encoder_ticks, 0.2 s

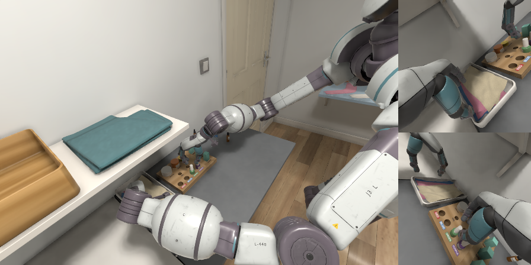R joints 68 13 -58 96 13 -83 50, 754 116 113, 8 0 -100, 98 15 8, 27, tips 21 34 153, 30 81 155, 5 82 155. L joints 66 39 -29 64 82 -59 -48, 885 377 95, 15 -14 -98, -71 67 -20, 74, tips 21 -10 153, 30 -105 155, 5 -105 154. Torso joints 483. Base. Camera 474 752 755, 27 -78 -57, -96 -27 -9
2816,2196,1393,3143,2194,1106,2616,27,21,34,153,30,81,155,5,82,155,2796,2497,1716,2778,2982,1377,1502,74,21,-10,153,30,-105,155,5,-105,154,483,0,0,2048

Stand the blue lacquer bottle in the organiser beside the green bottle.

2811,2247,1413,3191,2227,1098,2603,27,22,34,153,30,81,155,6,82,155,2795,2497,1716,2780,2980,1377,1504,75,21,-10,153,30,-105,155,5,-105,154,484,0,0,2048
